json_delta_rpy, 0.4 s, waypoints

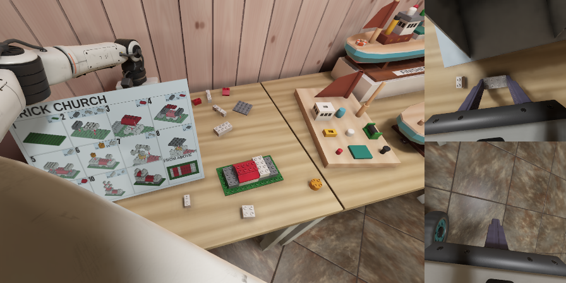R 73 -423 333, 19 -27 -94, -5 -96 26, 0. L 502 460 759, -17 -13 -98, -60 80 0, 62. Base. Head 25 52. Camera 138 32 1305, 56 26 -79, 42 -91 0

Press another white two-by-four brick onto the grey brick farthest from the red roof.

{"right": {"position": {"x": 0.1, "y": 0.3, "z": 0.3}, "rotation": {"roll": 0.5, "pitch": -0.5, "yaw": 0.5}}, "left": {"position": {"x": 4.2, "y": -9.1, "z": 40.0}, "rotation": {"roll": 0.1, "pitch": -0.2, "yaw": 0.0}, "grip": 0.41}}
